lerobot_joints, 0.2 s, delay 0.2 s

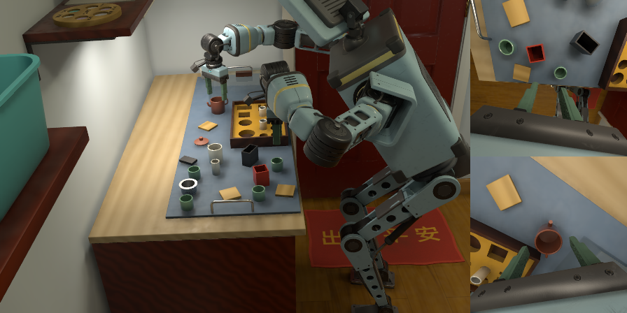R joints 131 18 -94 56 -83 93 -14, 662 -160 88, 0 0 -100, 79 -61 1, 80. L joints 143 69 -85 131 111 -103 64, 369 297 155, 0 -1 -100, 0 -100 1, 42. Torso joints 319. Base. Camera 204 1681 931, 18 -84 -52, -98 -17 -7
{"right_j1.pos": 131.1, "right_j2.pos": 17.7, "right_j3.pos": -94.3, "right_j4.pos": 55.8, "right_j5.pos": -82.9, "right_j6.pos": 92.9, "right_j7.pos": -14.2, "right_grip.pos": 73, "left_j1.pos": 142.8, "left_j2.pos": 69.4, "left_j3.pos": -85.1, "left_j4.pos": 130.6, "left_j5.pos": 111.4, "left_j6.pos": -102.7, "left_j7.pos": 63.7, "left_grip.pos": 38, "t1.pos": 318.8, "forward.pos": 0.0, "left.pos": 0.0, "turn_left.pos": 0.0}

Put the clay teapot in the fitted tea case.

{"right_j1.pos": 128.0, "right_j2.pos": 18.1, "right_j3.pos": -94.9, "right_j4.pos": 56.7, "right_j5.pos": -84.0, "right_j6.pos": 90.1, "right_j7.pos": -14.3, "right_grip.pos": 73, "left_j1.pos": 142.8, "left_j2.pos": 69.4, "left_j3.pos": -85.1, "left_j4.pos": 130.6, "left_j5.pos": 111.4, "left_j6.pos": -102.7, "left_j7.pos": 63.7, "left_grip.pos": 38, "t1.pos": 318.8, "forward.pos": 0.0, "left.pos": 0.0, "turn_left.pos": 0.0}
